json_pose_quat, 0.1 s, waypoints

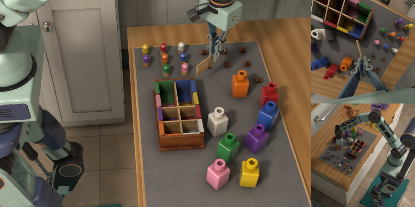R 568 108 117, 1 0 -100, -63 78 -1, 3. Base. Camera 333 -857 1037, 5 65 -76, 100 -8 0
{"arm": {"position": [0.568, 0.108, 0.117], "rotation": [0.004, -0.333, 0.943, -0.003], "gripper": 0.003}, "base": [0.000, 0.000, 0.000]}

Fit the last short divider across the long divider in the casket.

{"arm": {"position": [0.545, 0.091, 0.124], "rotation": [0.002, -0.257, 0.967, -0.002], "gripper": 0.000}, "base": [0.000, 0.001, 0.000]}
